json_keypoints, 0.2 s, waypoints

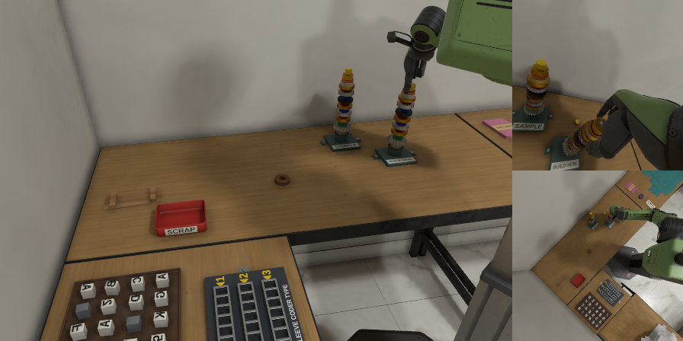R 385 -357 251, 1 2 -100, 48 -88 -1, 29, tips 15 20 124, 17 85 126, 7 44 74, -10 40 66. Base. Camera -159 684 704, 63 -53 -56, -66 -75 -2
{"arm": {"points": [383.3, -359.2, 371.3, 373.1, -335.4, 251.6, 396.5, -378.0, 251.1], "thumb": [15.4, 20.5, 124.1], "index": [16.5, 84.6, 126.0], "middle": [6.7, 43.6, 74.0], "ring": [-9.9, 40.3, 65.9]}, "base": [0.0, 0.0, 0.000]}

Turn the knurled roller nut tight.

{"arm": {"points": [366.3, -360.0, 370.2, 357.0, -339.7, 250.5, 375.8, -376.6, 250.0], "thumb": [15.2, 20.7, 123.9], "index": [14.5, 69.6, 125.0], "middle": [6.6, 43.9, 73.4], "ring": [-9.9, 40.4, 66.0]}, "base": [-0.2, 0.0, -0.001]}
